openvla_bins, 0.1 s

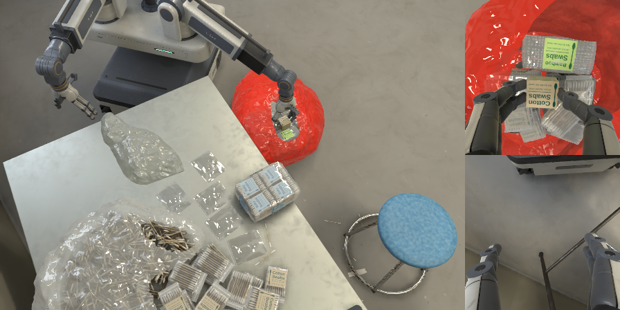R -610 -175 1481, 0 48 88, 96 24 -13, 126, tips 0 -75 146, 12 74 147, -12 74 147. L 233 -152 1705, 7 58 81, -87 44 -24, 42, tips 0 30 145, 12 -30 146, -12 -30 146. Camera 1597, 0 -48 -88

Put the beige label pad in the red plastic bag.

128 128 128 128 128 128 255 128 128 128 128 128 128 128 128 128 128 128 129 128 128 128 55 128 128 128 128 128 128 128 128 128
